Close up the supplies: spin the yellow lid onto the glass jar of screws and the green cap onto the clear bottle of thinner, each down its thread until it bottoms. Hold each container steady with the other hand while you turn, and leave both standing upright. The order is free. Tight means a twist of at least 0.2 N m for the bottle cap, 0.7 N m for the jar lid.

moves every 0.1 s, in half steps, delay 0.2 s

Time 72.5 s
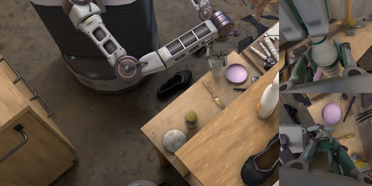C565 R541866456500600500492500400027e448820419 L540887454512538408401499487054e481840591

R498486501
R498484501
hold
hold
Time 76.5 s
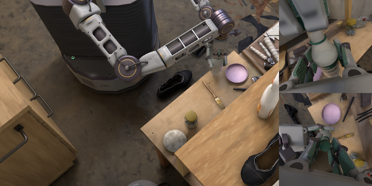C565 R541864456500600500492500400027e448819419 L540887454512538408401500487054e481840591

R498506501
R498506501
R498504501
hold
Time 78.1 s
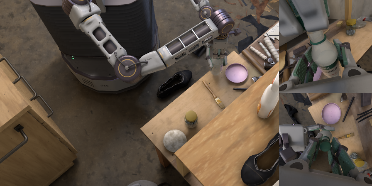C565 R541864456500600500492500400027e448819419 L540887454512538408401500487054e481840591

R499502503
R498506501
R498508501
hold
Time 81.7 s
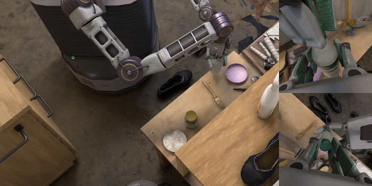C565 R540869456500600501552500585027e448838429 L540887454512538408401500487054e481840591

R500498500497588499500
R500498500500588500500e505524525
R500500500500586500500
R500500500500580500500
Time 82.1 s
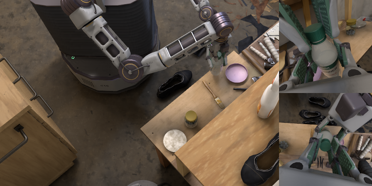C565 R540869456500600500593500536027e448842432 L540887454512538408401500487054e481840591

R500498500499566498500e502502504
R500498500499548498500e500488488
R500498500499528498500
hold
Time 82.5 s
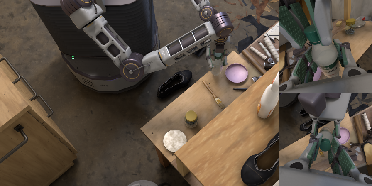C565 R541869456500600500598500482026e448844434 L540887455511538408401500488054e481840591

hold
L498494501499494498524
hold
hold
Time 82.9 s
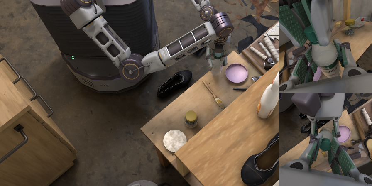C565 R541869456500600500598500479026e448844434 L540887455510537408401500489054e481840591

R498496501500500500500
hold
hold
L498496505500500500500
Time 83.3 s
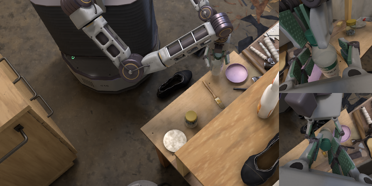C565 R541869456500600500597500477026e448844434 L540886454512537408401500487078e481840591

L497492527
R497494499 L492488552
R489490481500504500500e492484477 L491486567
R480488459500508500500e479470457 L488484570
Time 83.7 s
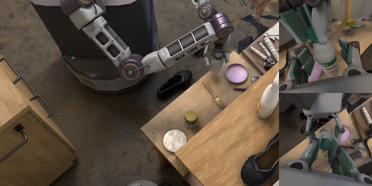C565 R541869456500600500597500477026e448844434 L539886460513537408401500486078e484840599

R472484436500512500500e467460443 L489484568
R467482427500512500500e459452438 L490486560
R466482421500514500500e455442435 L492492536
R465484419500514500500e453446444
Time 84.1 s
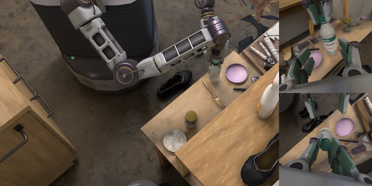C565 R536868446500600500596500470026e443839426 L537884473513537408401500486078e486838612

R463488415500514500500e455464459
R462496418500516500500e456478469 L498496501
R465512423500516500500
R469526430498514501500
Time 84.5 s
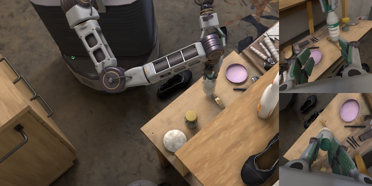C565 R528866426501600500591500459026e430827412 L537884475512537408401500487078e487837617

R475534445498512501500
R482532462500508500500
R488526479500504500500
R496518493
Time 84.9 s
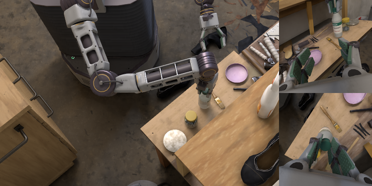C565 R523872414500600500588500452026e424825409 L537884476512537408401500487078e487837617

R498508501
hold
hold
hold
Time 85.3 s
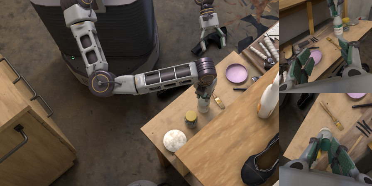C565 R522876412500600500587500451026e422826408 L537884476512537408401500487078e487837617

hold
R498500501500500500523
hold
hold
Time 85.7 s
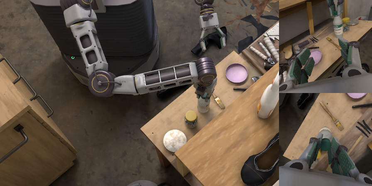C565 R522876412500600500587500451026e422826408 L537884475512537408401500487078e487837617

hold
hold
hold
R496482502499500498500
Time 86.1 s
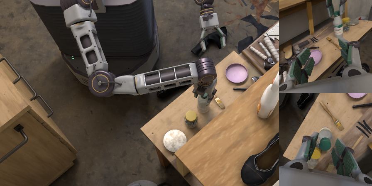C565 R522876412500600500587500451049e422826408 L537884476512537408401500487078e487837617

R495454503498500496500
R488440507492502490500
R474442514486502478500
R465456519482500471540
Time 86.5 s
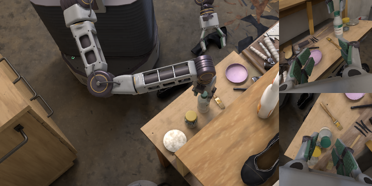C565 R521869413504600498587496450049e419823406 L537884475512537408401500487078e487837617

R465466519484500470540
R468472517486500474540
R471474518487500477533
R476476518487500477500
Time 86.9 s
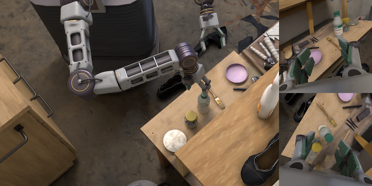C565 R515863416522596486584474452077e406811401 L537884476512537408401500487078e487838617

R478482514489500481500
R487490509
R495494503
hold
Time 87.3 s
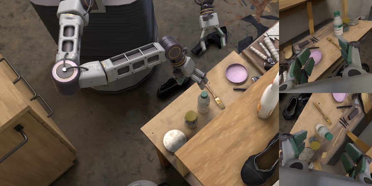C565 R510859419536590478579457455100e396790399 L537883476512537408401500487078e487838617

hold
hold
hold
hold
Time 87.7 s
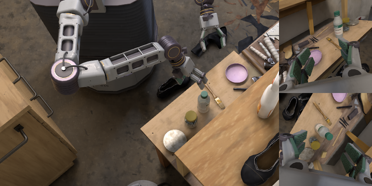C565 R510859420536591478579458455100e396788399 L537884475512537408401500487078e487838617

hold
hold
hold
hold
